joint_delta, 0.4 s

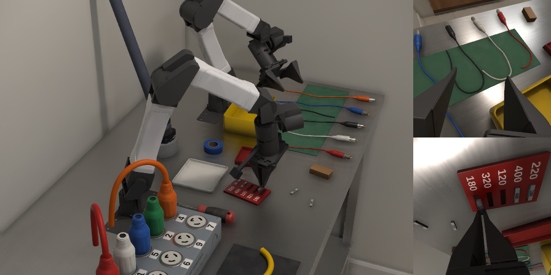R joints 36 17 103 49 80 -42, 349 -93 35, 5 25 -97, -98 20 0, 5. L joints -56 -23 149 47 37 94, 291 350 113, 71 -39 -59, -53 -85 -8, 75. Camera 787 -1552 1111, -32 79 -52, 92 39 1

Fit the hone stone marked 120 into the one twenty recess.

R568435584443557560498
